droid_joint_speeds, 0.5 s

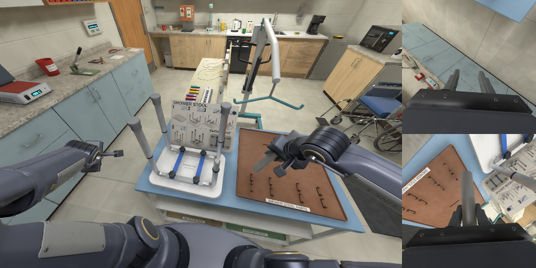R joints 79 31 116 120 119 -68 -95, 410 -203 292, 50 11 -86, 44 83 36, 30. L joints 51 -15 10 128 128 -20 -73, 309 502 241, 40 50 -77, -82 -17 -54, 45. Torso joints 511. Base. Camera 51 14 727, 69 12 -71, 18 -98 0

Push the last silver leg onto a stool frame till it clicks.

[-0.39, -0.48, 0.11, 0.02, -0.03, 0.07, -0.01, 1.00, 0.01, 0.00, 0.00, 0.00, -0.01, 0.00, 0.01, 0.59, 0.001, 0.000, 0.000, 0.000]
